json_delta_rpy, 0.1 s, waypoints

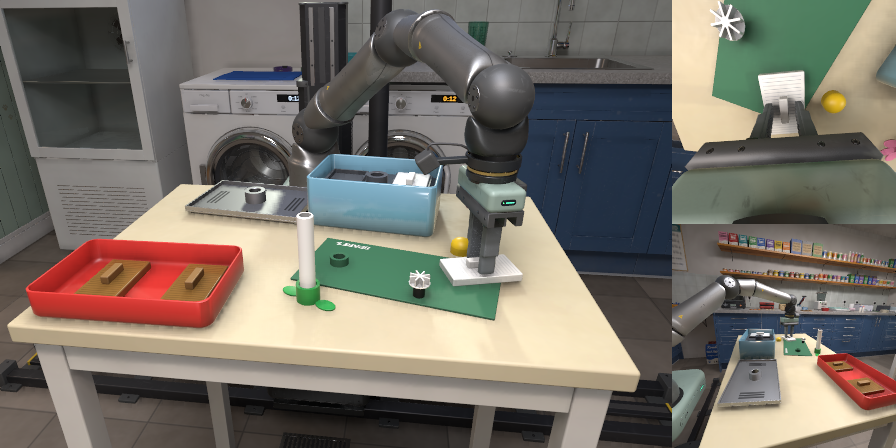R 600 336 29, 0 0 -100, -96 -27 0, 31. Camera 1230 224 360, -90 -13 -41, -14 99 -1

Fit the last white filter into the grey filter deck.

{"arm": {"position": {"x": -0.1, "y": 0.0, "z": 0.3}, "rotation": {"roll": -0.1, "pitch": 0.0, "yaw": 0.8}, "grip": 0.00}}
